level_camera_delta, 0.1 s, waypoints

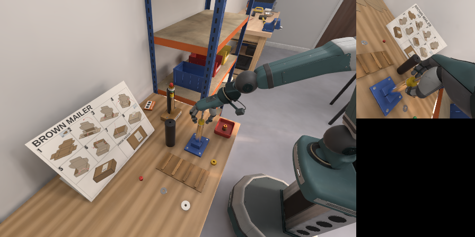R 114 481 488, -6 100 6, -99 -7 15, 35, tips 15 21 124, 24 71 125, 7 72 125. Base. Camera 1440, 2 70 72, 100 -3 0

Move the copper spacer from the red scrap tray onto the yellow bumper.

R500451500500500500501t500500500i500500500m500500500 B500500500
